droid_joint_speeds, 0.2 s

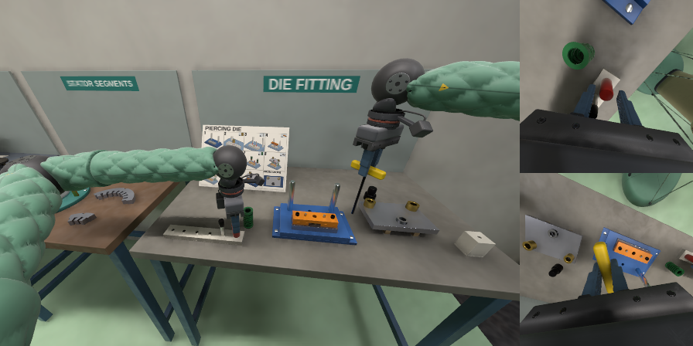R joints 121 53 -99 122 -66 94 31, 602 -202 252, 0 0 -100, -60 80 0, 17. L joints 91 52 -84 136 95 -94 -163, 527 154 74, 0 0 -100, -92 -39 0, 40. Torso joints 536. Base. Camera 151 16 472, 86 14 -49, 16 -99 0

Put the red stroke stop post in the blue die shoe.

[-0.01, 0.42, -0.01, 0.02, -0.10, 0.16, -0.96, 1.00, -0.02, 0.00, -0.01, 0.00, -0.02, 0.01, 0.00, 0.64, 0.002, 0.000, 0.000, 0.00]
